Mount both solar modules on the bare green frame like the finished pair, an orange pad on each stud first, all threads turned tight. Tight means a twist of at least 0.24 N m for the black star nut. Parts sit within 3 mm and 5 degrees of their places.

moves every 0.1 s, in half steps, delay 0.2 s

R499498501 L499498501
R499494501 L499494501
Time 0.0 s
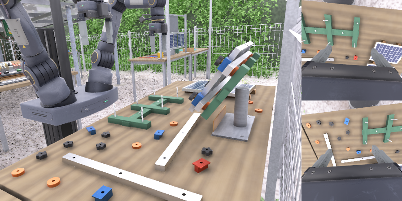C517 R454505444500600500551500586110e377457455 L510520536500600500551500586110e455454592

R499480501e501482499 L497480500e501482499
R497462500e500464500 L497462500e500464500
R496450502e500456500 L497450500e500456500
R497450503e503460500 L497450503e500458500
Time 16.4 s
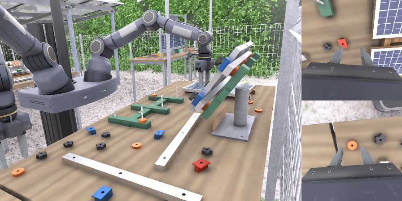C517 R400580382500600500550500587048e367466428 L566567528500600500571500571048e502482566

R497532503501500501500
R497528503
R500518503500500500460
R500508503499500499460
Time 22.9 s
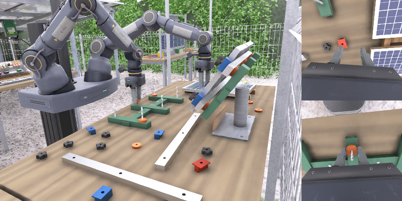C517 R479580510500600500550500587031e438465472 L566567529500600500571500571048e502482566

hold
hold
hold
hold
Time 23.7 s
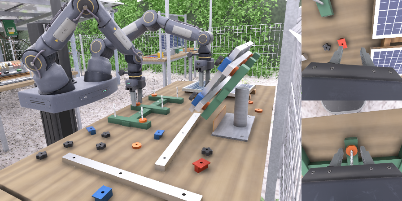C517 R479582510500600501550500587048e440467473 L566567529500600500571500571048e502482566

R499404486
R505412453499502499500
R507438418497506497500
R511466392497506494500e458490448
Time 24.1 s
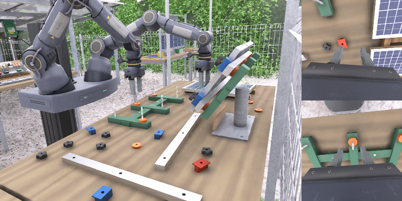C517 R479566508501600501550499587048e432459470 L566567529500600500571500571048e502482566

R514490383497506494500e468502446
R512498376494508495500e472508450
R512500382494508495500e475508459
R514500380497506494500
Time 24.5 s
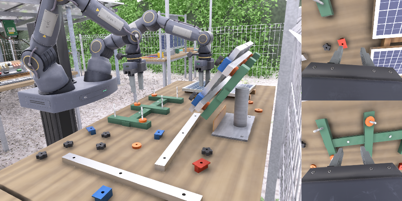C517 R482560487504600499553499585048e422456460 L566567529500600500571500571048e502482566

R514498380497506494500
R512498379495508493500
R512498379494508495500
R514500383494506495500
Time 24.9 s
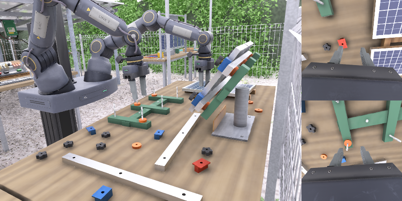C517 R486560457508600495558500581048e417458451 L566567529500600500571500571048e502482566

R514500380495506493500
R512500379495506493500
R512498382494508495500
R514498380494508495500e504544463
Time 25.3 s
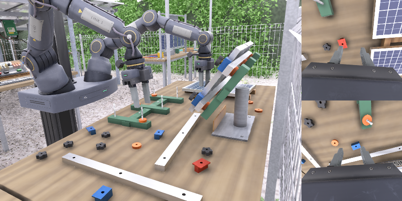C517 R490560431512599491562499578048e414462443 L566567529500600500571500571048e502482566

R515498382494506495500
R514500378494506495500
R512500382494506495500
R512502382494508495500
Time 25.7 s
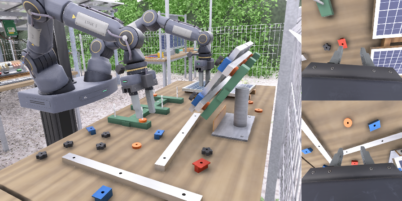C517 R494560404515598487566500575048e415471436 L566567528500600500571500571048e502482566

R513512387494508495500
R510538415
R505560440497504497500
R504560471
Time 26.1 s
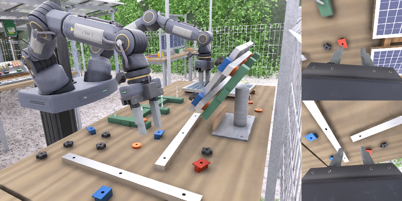C517 R497562379517597483570500571048e420485430 L566567528500600500571500571048e502482566

R501546493
R500524500
R499508501
hold
